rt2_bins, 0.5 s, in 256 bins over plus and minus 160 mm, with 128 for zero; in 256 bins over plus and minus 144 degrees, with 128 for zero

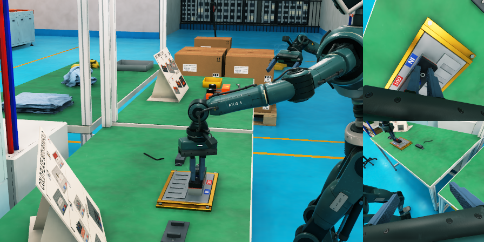R 365 -287 270, 29 77 -57, 94 -35 0, 110. L 413 635 71, 0 0 -100, 81 58 0, 15. Base. Camera -86 1964 626, 37 -89 -26, -92 -39 2

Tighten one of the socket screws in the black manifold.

0 128 128 128 128 128 128 0 126 126 128 128 128 157 221 128 128 128
